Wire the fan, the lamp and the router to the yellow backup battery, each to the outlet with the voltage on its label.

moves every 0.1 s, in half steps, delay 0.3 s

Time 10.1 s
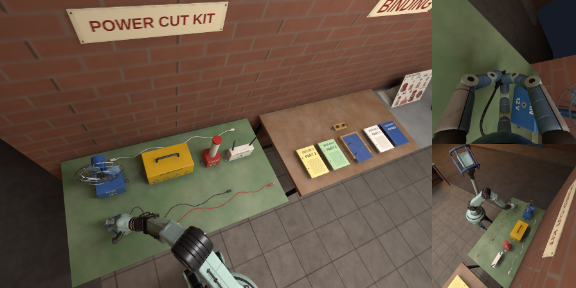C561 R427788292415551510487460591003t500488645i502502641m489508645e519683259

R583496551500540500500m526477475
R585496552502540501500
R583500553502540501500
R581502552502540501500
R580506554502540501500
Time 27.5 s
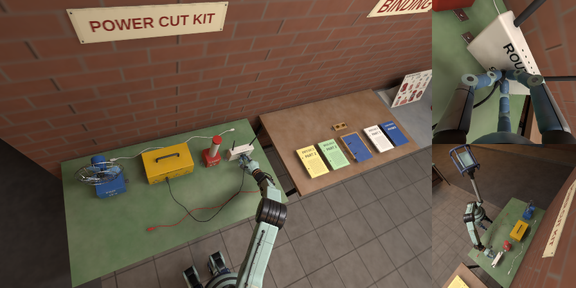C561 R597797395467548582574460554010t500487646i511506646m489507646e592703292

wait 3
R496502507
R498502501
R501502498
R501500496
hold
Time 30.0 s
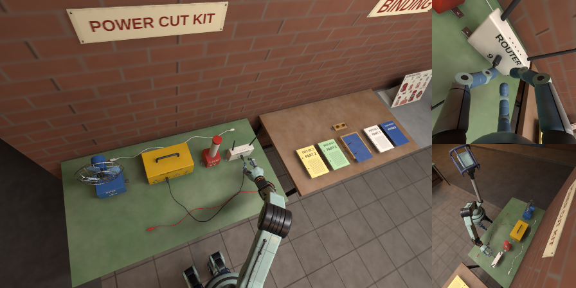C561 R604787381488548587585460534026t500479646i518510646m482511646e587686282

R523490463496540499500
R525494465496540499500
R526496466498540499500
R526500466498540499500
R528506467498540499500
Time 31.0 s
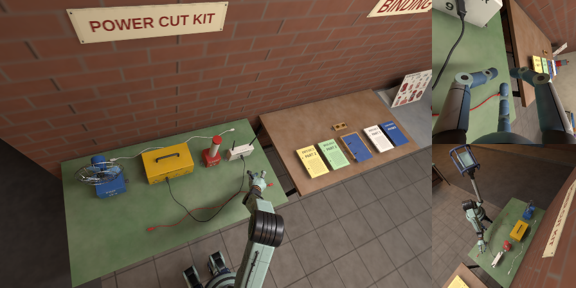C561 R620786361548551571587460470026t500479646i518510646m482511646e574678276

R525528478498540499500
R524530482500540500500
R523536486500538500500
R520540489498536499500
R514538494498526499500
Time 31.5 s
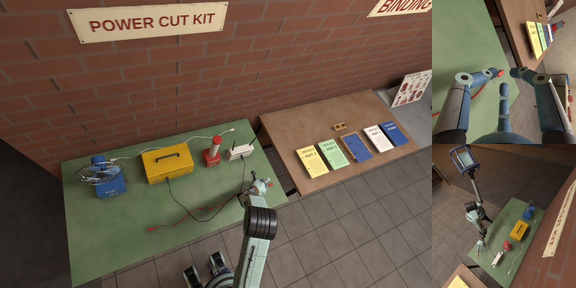C561 R628792353570552548570461441026t500479646i518510646m482511646e572684282

R509532496500512500500
R504518499500504500500
R502506501500502500500
hold
hold
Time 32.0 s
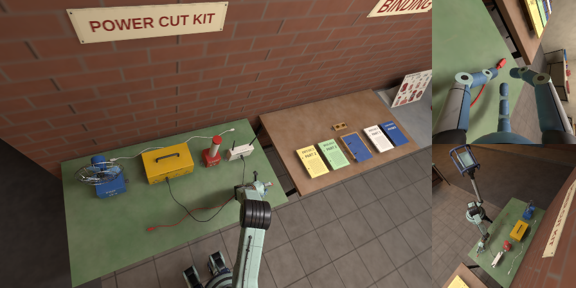C561 R632801351578553534558460429026t500479646i518510646m482511646e572692289

R516506509
R534514518
R541520522
R538522519501500502500
R529522515
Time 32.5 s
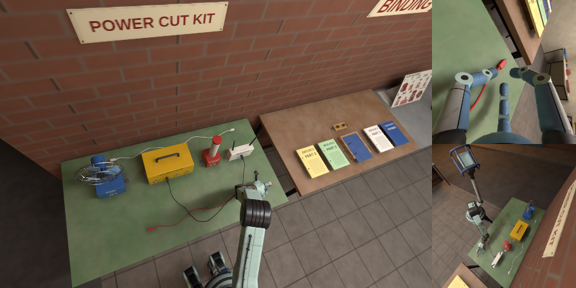C561 R635803353578553533557460428026t500479646i518510646m482511646e574694290

R520518510500500500500
R511508505
hold
hold
Rt500504500i497498500m503498500
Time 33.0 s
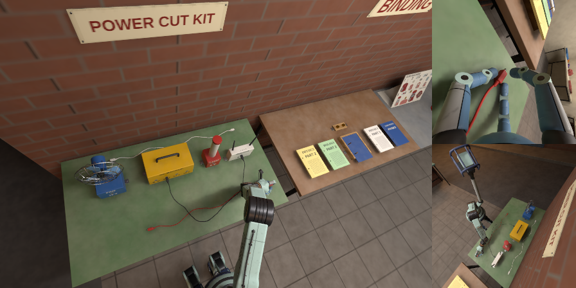C561 R642808357578553533557461428025t500479646i518510646m482511646e578700293

R500498500
Rt500504500i496498500m503497500
Rt500504500i496498500m503497500
Rt500504500i496498500m503498500
Rt500499500i499500500m501500500
Rt500504498i495497497m506496497
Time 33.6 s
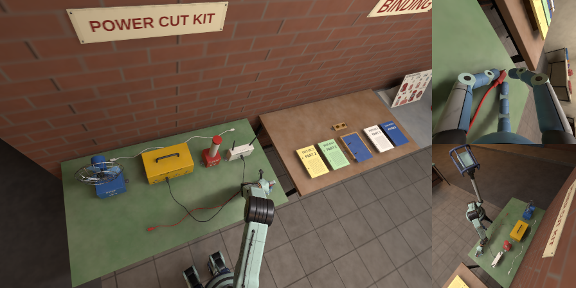C561 R642807357578553533557461428018t500483646i514508646m485509646e578700293

Rt500509495i489494493m512492492
Rt500512494i487492491m515491491
Ri491494494m512491492
Rt500511495i495497498m510488493
R498494499t500516492i490495494m517484488
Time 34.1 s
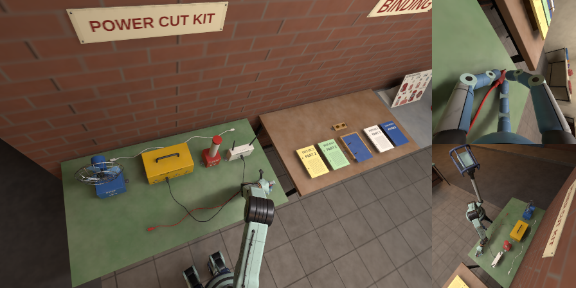C561 R642807357578553533557461428007t500486645i505503642m489509645e578700293

R496480501i491495494
R485464500500494500500t500516491i491495493m517484486
R470452497500486500500
R453448497501478498500m517483486
R442454498501468498500
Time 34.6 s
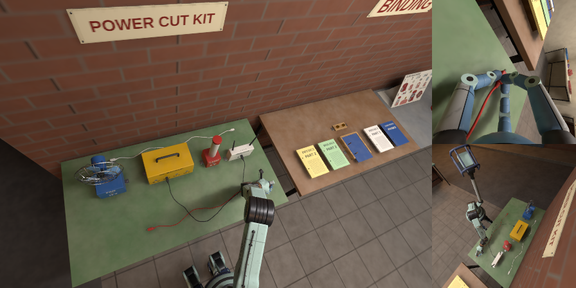C561 R642804357578553533558461428003t500487645i502501640m490509645e577696291

R434462498500462500500
R431470495502462501500t500518489i489494491m520481483
R430476497502462501500t500521487i486493489m522479480
R428480498500462500500t500523486i484491487m525478478
R425484499500462500500i484492487m525478477
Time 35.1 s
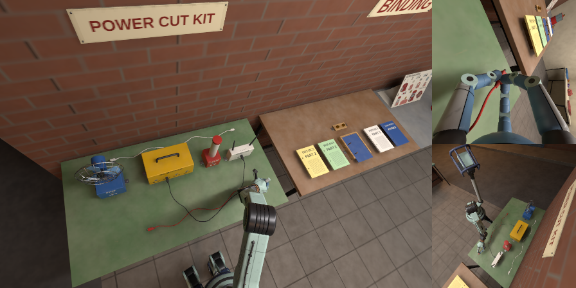C561 R626792356566552554575460447003t500487645i501501640m490508645e572682281

R425488499502462501500i485492488m525478477
R427490500502462501500m525477477
R427494502502460501500
R424496503502460501500
R426500504500460500500
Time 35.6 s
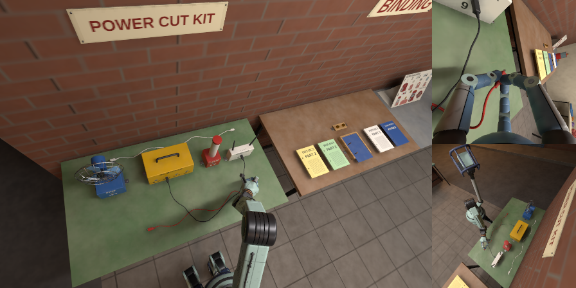C561 R605787356543551574588460476002t500487645i500500639m489508645e568676274

R427502506502460501500
R426506510502460501500
R426510512502462501500t500523485i486493489m525476477
R427514514502460501500
R430518519502460501500
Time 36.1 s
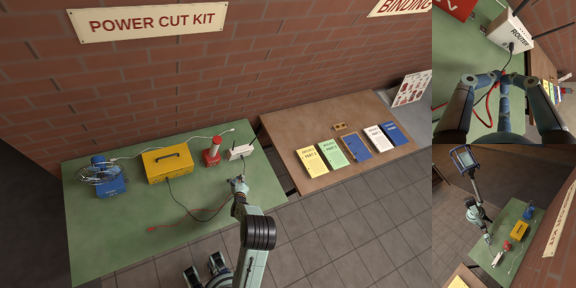C561 R584787357514550585591460509002t500487645i500500639m489507645e566675273

R434522527502460501500
R441528533501460502500
R451530540501464502500i487494490m525476476
R463528541502472501500
R477522537502482501500
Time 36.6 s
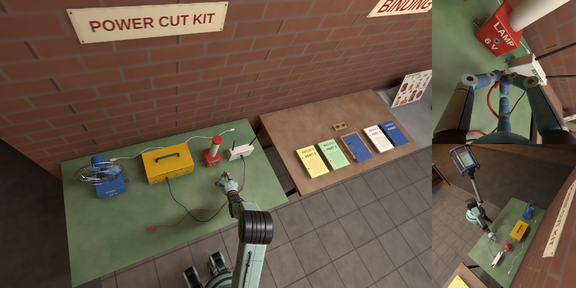C561 R563792362482549585582459541002t500487645i500500639m488507645e567681279

R488516526
R496508513500496500500t499522486i490496492m523476477
R499500504500498500500t499517490i496500498m517479484
Rm517478484
R500500500
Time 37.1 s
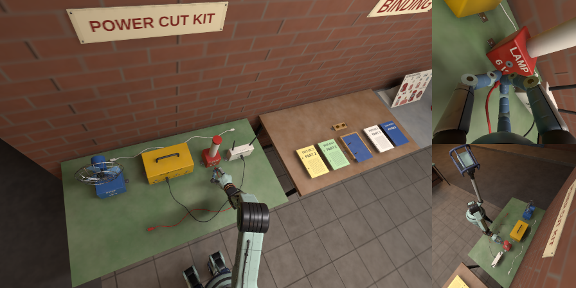C561 R555798371467549581573459555002t500487645i500500639m488507645e568688286

Ri512507507
Ri515508508
Ri516508508
Ri506503503
Ri498499499
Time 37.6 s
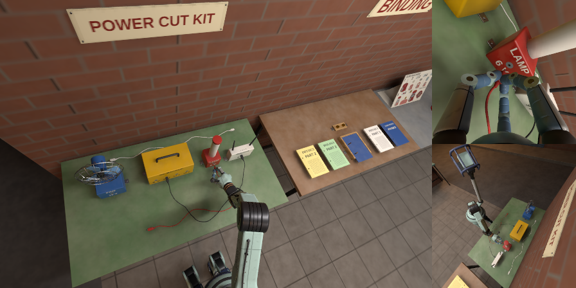C561 R555798371466548581573459555006t500487645i505503643m488507645e568688286

Ri495497498
hold
hold
hold
hold
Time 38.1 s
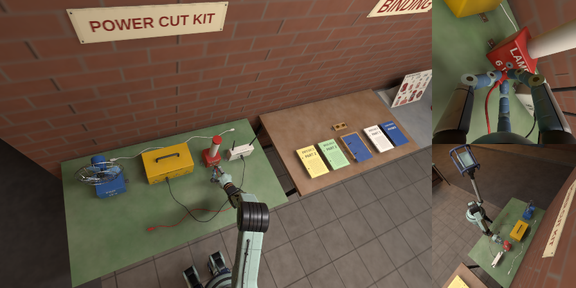C561 R555798371466548581573459555011t500487645i511506646m488507645e568688286

R499498504
R497498510502502501500
R495498511504502501500
R495498511504502501500
R497498510
R497500510
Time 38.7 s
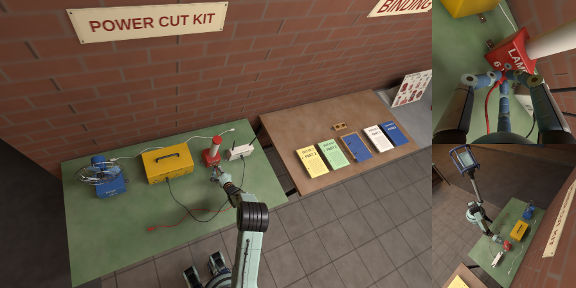C561 R554797373467547582573459554010t500487645i510506646m488507645e567689286

R497500510
R496500507
R496500507
R495502509
R495502511
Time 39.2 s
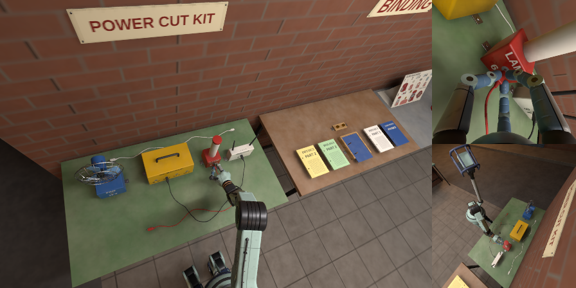C561 R554797375467546582574459553010t500487645i510506646m488507645e567690287

R494502513
R494502513
R494502515
R493502517
R493502519
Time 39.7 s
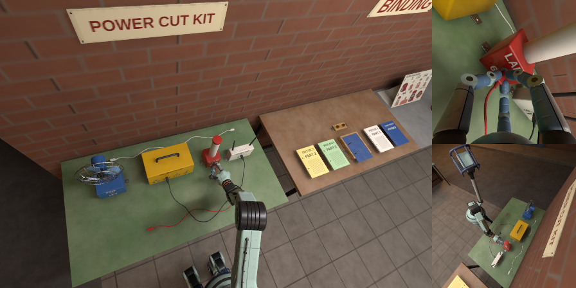C561 R553797376467547582574459553010t500487645i510506646m488507645e566690287

hold
hold
hold
hold
hold
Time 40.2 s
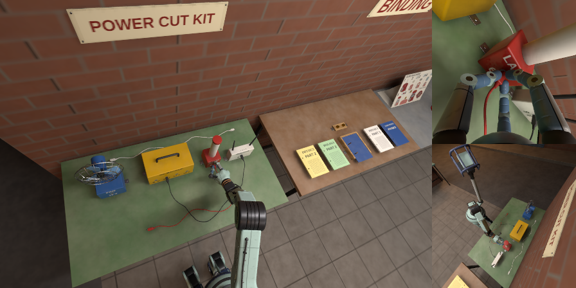C561 R553797377467547582574459553009t500487645i510506646m489507645e566690288

R496502505
R499502502
R501500498
R501500496
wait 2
Rt500509495m510491493
Rt500500499m501500500
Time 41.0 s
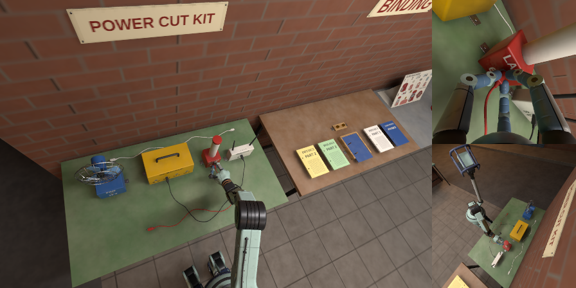C561 R553797377467546582574459553010t500486645i510506646m489507645e566690287

Rt500498500i502501500m498501500
Rt500496500i504502500m496501500
R501498496
R502496492t500498500i503502500
R504484478i504503500
R505472462t500499501i504503501m498501501
R498464443500496500500t500498501m498501501
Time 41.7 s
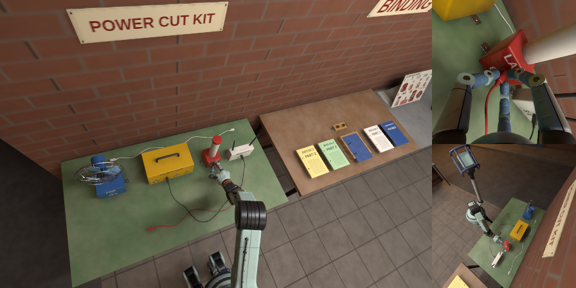C561 R553797376467546582574459553018t500482645i513507646m485509646e567689287

R484462431500490500500m498501501
R472468425498480501500
R459474424498468501500i501500500m499500500
R453480426498462499500m499500500
R446486428498460499500
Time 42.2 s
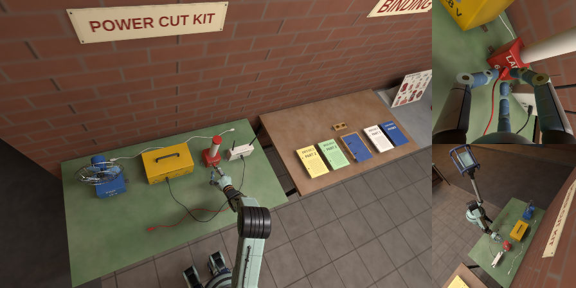C561 R551789362463546580571458557024t500480646i517510647m483510646e567679277

R441490429498460499500t500499501
R440494433498460499500
R439496437498460499500
R437500436496460499500
R435502436498460499500
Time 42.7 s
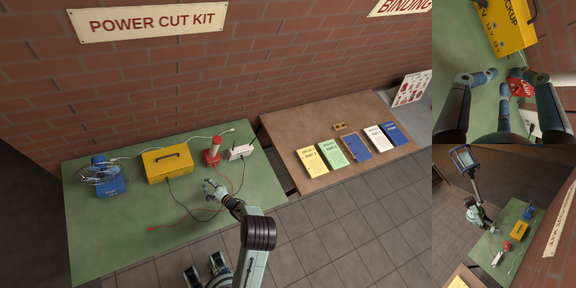C561 R537784341439548563547459578025t500479647i518510647m482510647e566673270

R435504436498460499500
R437508438498460499500
R435510438498458499500
R434512439498460499500
R432514441499460498500
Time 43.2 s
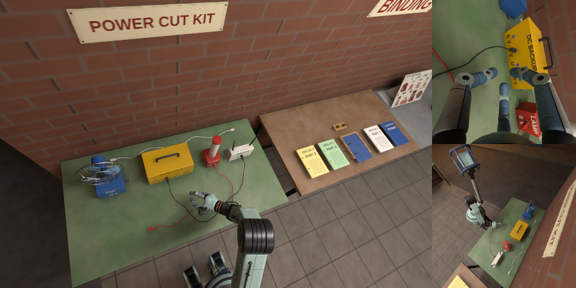C561 R519785323421550536516460590026t500479647i518510647m482510647e562673269

R432518441499458498500
R436522442500460500500
R437526444500462500500
R436528446499462498500
R443534452499464498500
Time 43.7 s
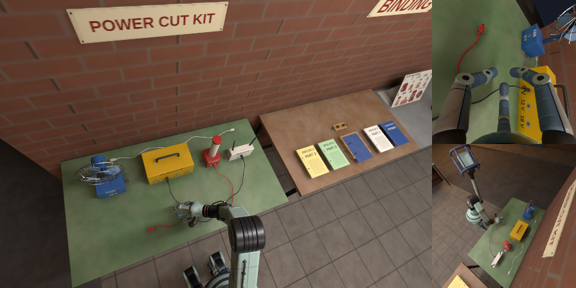C561 R500789305415552504480460590026t500479647i518510647m482510647e554676272

R453538461501468498500
R469536477500480500500
R481530486500490500500
R491518493
hold
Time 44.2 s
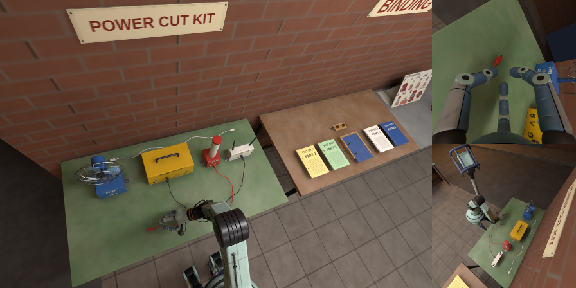C561 R485798292419553477452461579026t500479647i518510647m482510647e544684278

hold
hold
hold
R482508497
R464516494
R457524492
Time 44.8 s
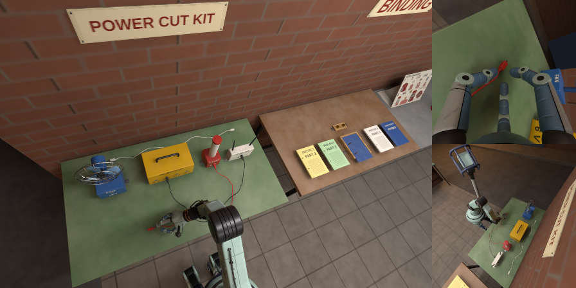C561 R483801291419553475450461577026t500479647i518510647m482510647e543686279

R457528490500498500500
R467524493
R479518494
R491508495
hold
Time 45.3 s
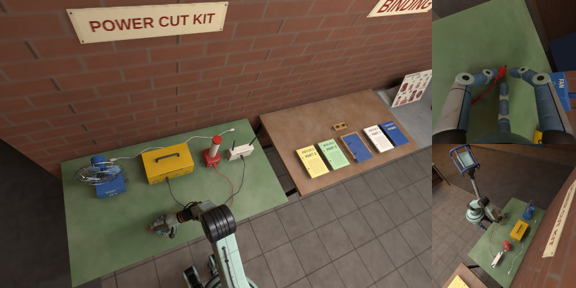C561 R474807289420553474449461577026t500479647i518510647m482510647e535691280

R498502499t500499500
Rm498499501
Rt500505500i495497500m502497501
R498500499499502502500m503497500
R498496499t500505500i495497500m504496500
R499496498t500502499i497498499m503497499
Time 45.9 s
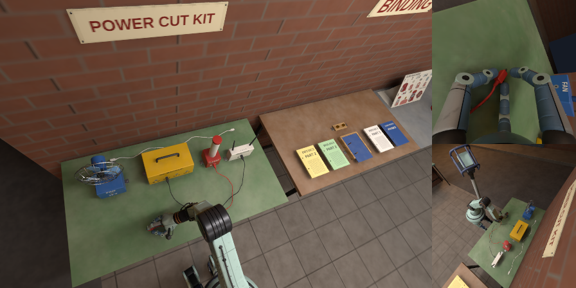C561 R472808288419553474449461577023t500480647i517510647m484511647e534692280

Rt500507496i491495495m509494495
Rt500511494i486492491m514491491
Rt500512494i486492491m515490491
Ri492496495m512489492
Ri495497497
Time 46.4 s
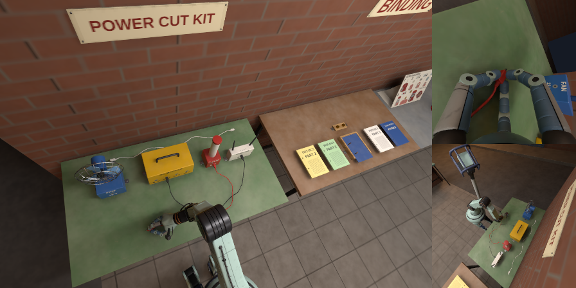C561 R471808288419553475450461577007t500486645i506503643m489509645e534692280

Rt500507497i500500501m507491495
hold
R500498500t500509496i497499499m509489494
R501486502t500515492i490495493m516485488
R501470504502504501500t500517491i488494491m518484486
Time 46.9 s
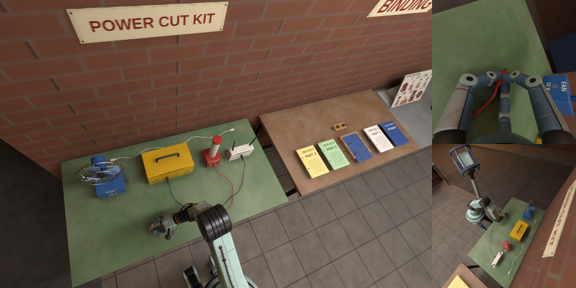C561 R471808288419553475450461577006t500486646i504502642m489509645e534692280

R502458509502514501500t500517491m519483486
R505454512500524500500i489494492
R507454519500532500500i490494493m519483485
R507456525499538502500
R508462531499538502500
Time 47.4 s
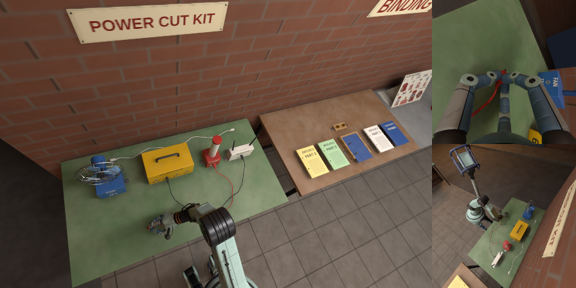C561 R472799290417552483458460582004t500487645i502502641m489508646e537684275

R508468536500538500500t500518490i489493492m521482484
R509472540500540500500t500517491i490494493m519482485
R511478543501538502500t500519489i488492491m522480482
R508486546501538502500t500522487i485491488m525479479
R507490548500540500500t500524485i483490485m527478476
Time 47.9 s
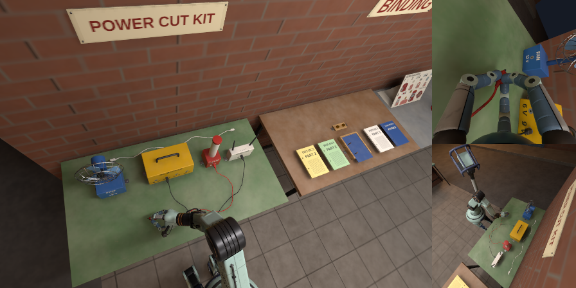C561 R474789300416552514491460591004t500487646i502501641m489508646e541675265

R506496550502540501500
R506502550502540501500
R505508549502540501500i484490486
R501510548502538501500
R496514549502538501500
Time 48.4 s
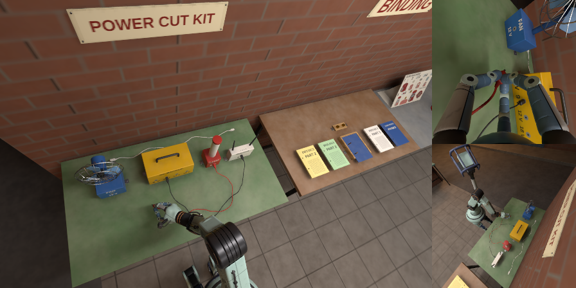C561 R477787314426550544525460588003t500487646i502501641m489507646e540673262

R495520546502540501500t499524485m527477475
R493522546502540499500
R491524545502540499500
R487526544502538501500
R484526541502536501500t499525484i485491487
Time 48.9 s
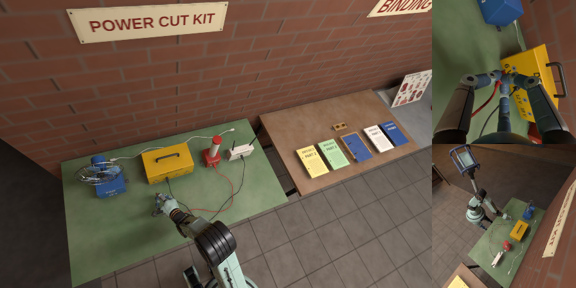C561 R477791328446549568555459573003t500487646i501501641m489507646e531678264

R486522535501526498500
R487518530501516498500
R493510517
Rt499520488i492494493m521479481
Rt499518490i494496496m519480484
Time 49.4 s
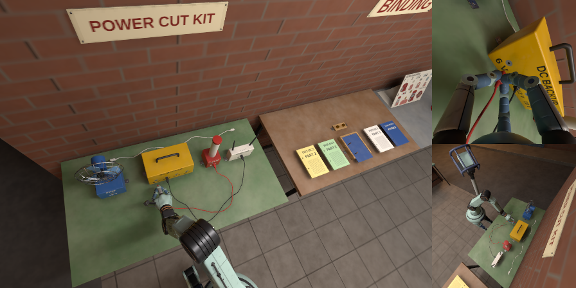C561 R474797339466549580572459555003t500487645i501501641m488507646e522687266

Rt499518490
Ri508505504
Ri513508506
Ri515508507
Ri508505504
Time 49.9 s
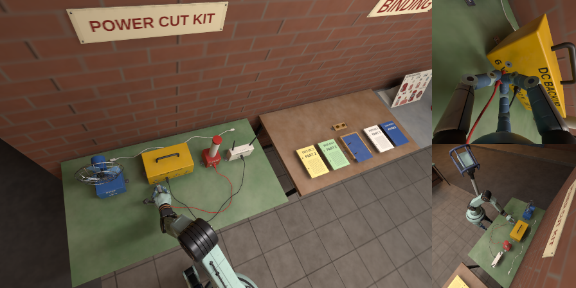C561 R474798339467549581573459555004t500487646i502501641m488507646e521687266

Ri499499500m518479484
Ri495497498
hold
hold
hold
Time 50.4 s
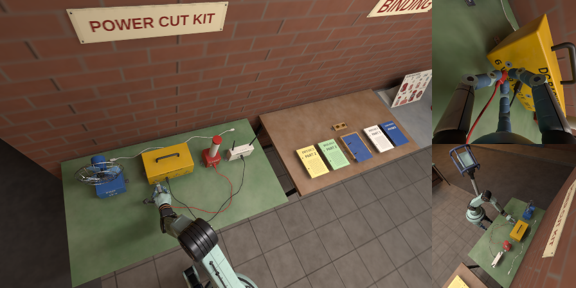C561 R474798339467549581573459555011t500487646i512507647m489508646e521687266

hold
R497500503502502501500
R492500506501506502500
R491500508501506502500
R491498508504504501500
R493500509
R495500509
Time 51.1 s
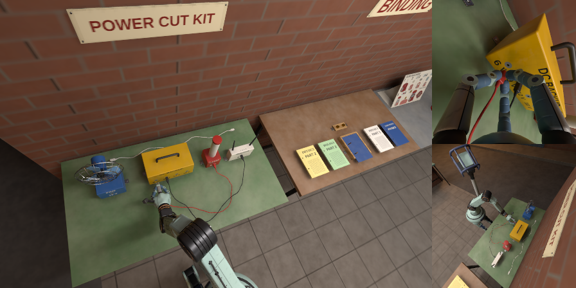C561 R473798340468548582575459553009t500487646i510506646m489508646e520688267

R498500508500502500500
R498500508
R495502509
R495502509
R495502511
